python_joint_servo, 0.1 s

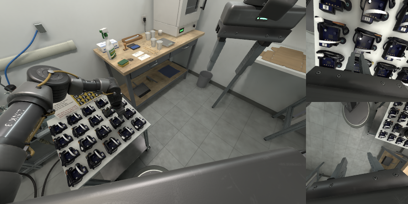R joints 163 35 -115 126 -72 59 -158, 330 -240 1310, 0 0 -100, 42 91 0, 62. L joints 88 9 -127 75 -58 8 104, 552 160 806, -5 7 -100, 82 57 0, 14. Torso joints 773. Base. Head -10 51. Camera 125 -13 1463, 62 -10 -78, -17 -99 0
right.servo_j([2.852, 0.606, -2.007, 2.196, -1.261, 1.033, -2.759])
right.gripper.move(0.062)
left.servo_j([1.532, 0.155, -2.219, 1.317, -1.007, 0.137, 1.811])
left.gripper.move(0.014)
torso.move(0.773)
base.move(0.000, 0.000, 0.000)
head.move(-0.166, 0.895)

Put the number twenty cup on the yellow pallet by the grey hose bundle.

right.servo_j([2.851, 0.606, -2.008, 2.195, -1.262, 1.033, -2.762])
left.servo_j([1.521, 0.216, -2.214, 1.422, -0.998, 0.066, 1.840])
head.move(-0.168, 0.894)
